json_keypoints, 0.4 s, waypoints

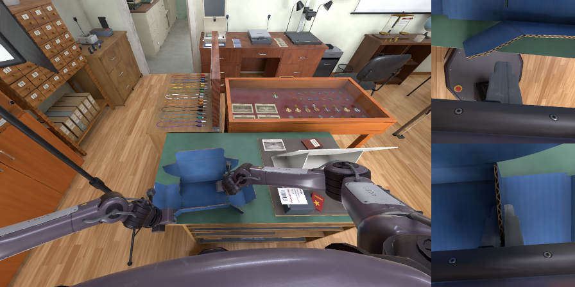R 461 -105 18, 39 0 -92, 1 -100 0, 3. L 310 145 80, 9 -33 -94, -2 -94 33, 0. Base. Camera 125 -9 787, 63 -8 -77, -12 -99 0
{"right": {"points": [415.3, -105.1, 128.3, 461.4, -93.7, 17.5, 461.6, -116.3, 17.6]}, "left": {"points": [299.0, 185.5, 192.7, 309.7, 136.0, 83.4, 310.0, 154.8, 76.7]}, "base": [0.0, 0.0, 0.000]}

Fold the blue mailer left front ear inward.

{"right": {"points": [415.8, -106.0, 116.5, 461.5, -93.5, 5.7, 461.8, -115.9, 5.6]}, "left": {"points": [299.0, 184.8, 142.9, 309.7, 135.9, 33.4, 310.0, 154.8, 26.8]}, "base": [0.7, 0.0, 0.000]}
